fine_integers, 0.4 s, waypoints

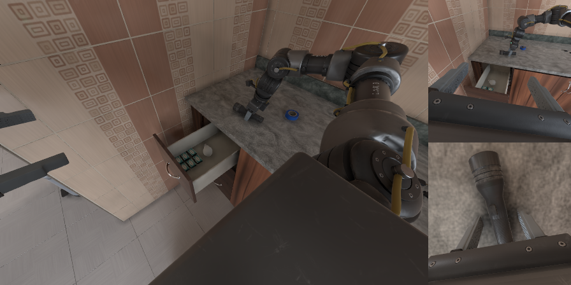R 479 -583 901, 29 -4 -96, 17 -98 10, 64. L 427 63 1220, 22 -94 -26, -96 -17 -20, 110. Camera 110 -49 1414, 50 -41 -76, -63 -78 0
47877,-58324,90051,30255,2850,4371,6415,42705,6286,121995,14908,-14546,13447,11000

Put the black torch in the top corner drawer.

47812,-58351,90071,30240,2693,4403,2415,42699,6276,121997,14905,-14547,13448,11000
